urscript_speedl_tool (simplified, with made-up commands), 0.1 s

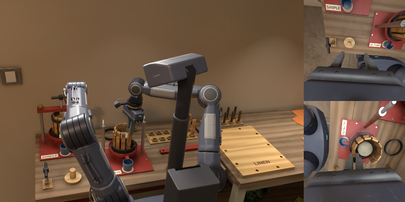R -41 811 1249, -9 99 -6, -54 0 84, 7. L -252 777 1116, 0 100 0, 96 0 30, 62. Base. Camera 988, 3 46 89, 100 -7 0

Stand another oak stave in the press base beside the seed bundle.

right: speedl(in_tool([-0.013, -0.002, 0.001, 0.00, 0.00, 0.00]), a=5)
right: rq_move(255)
left: speedl(in_tool([0.000, 0.000, 0.000, 0.00, 0.00, 0.00]), a=5)
left: rq_move(112)
set_base([0.000, 0.000, 0.00])
